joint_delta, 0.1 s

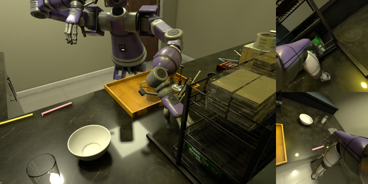R joints 141 46 -77 127 -93 99 -99, 415 -104 292, 0 0 -100, 100 0 0, 96, tips 15 -12 123, 21 106 124, 4 106 125, -13 107 122. L joints 111 38 -102 54 43 -59 83, 718 411 43, 17 18 -97, -68 -69 -25, 75, tips 15 -4 125, 21 -90 126, 4 -98 125, -12 -91 122. Torso joints 436. Camera 1270 393 560, -82 -19 -53, -22 98 -2

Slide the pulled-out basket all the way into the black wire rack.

R500501500500500500499500 L543546485630498427538521t500517498i500485498m501463488r500484500
